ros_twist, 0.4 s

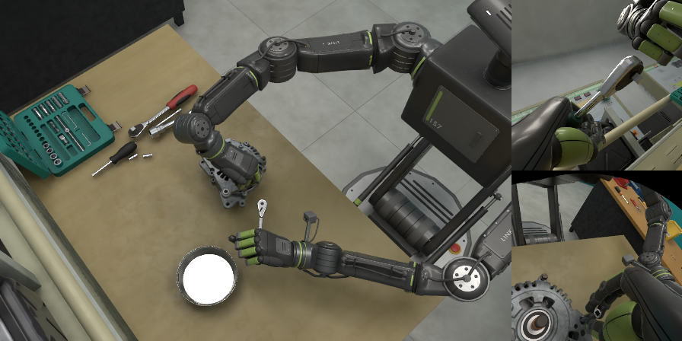R 526 -270 896, 1 0 -100, -54 84 -1, 4, tips 15 38 124, 24 57 125, 6 57 124, -10 43 56, -22 42 51. L 665 -146 913, 74 -58 -34, -21 27 -94, 0, tips 26 -67 106, 21 -44 62, 5 -40 64, -10 -36 59, -18 -33 50. Camera 855 181 1968, -30 -37 -88, -76 65 -1

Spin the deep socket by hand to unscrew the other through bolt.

right_twist: {linear: {x: -0.001, y: -0.001, z: 0.001}, angular: {x: 0.01, y: -0.02, z: -1.67}}
right_gripper: {position: 0.018}
right_thumb: {thumb_x: 0.000, thumb_y: -0.024, thumb_z: 0.002}
right_index: {index_x: 0.002, index_y: 0.021, index_z: 0.001}
right_middle: {middle_x: 0.000, middle_y: 0.021, middle_z: 0.003}
right_ring: {ring_x: 0.001, ring_y: -0.004, ring_z: 0.006}
right_little: {little_x: -0.002, little_y: 0.000, little_z: 0.005}
left_twist: {linear: {x: 0.000, y: -0.001, z: 0.000}, angular: {x: 0.00, y: 0.00, z: 0.00}}
left_gripper: {position: 0.000}
left_thumb: {thumb_x: 0.000, thumb_y: 0.000, thumb_z: 0.000}
left_index: {index_x: 0.000, index_y: 0.000, index_z: 0.000}
left_middle: {middle_x: 0.000, middle_y: 0.000, middle_z: 0.000}
left_ring: {ring_x: 0.000, ring_y: 0.000, ring_z: 0.000}
left_little: {little_x: 0.000, little_y: 0.000, little_z: 0.000}
